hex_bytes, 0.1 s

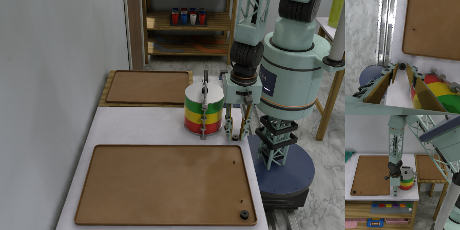R 240 839 1030, 0 100 0, -100 0 2, 33. Base. Camera 867, 0 59 81, 100 0 0

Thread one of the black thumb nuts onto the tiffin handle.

800800800800800800EE5800800800
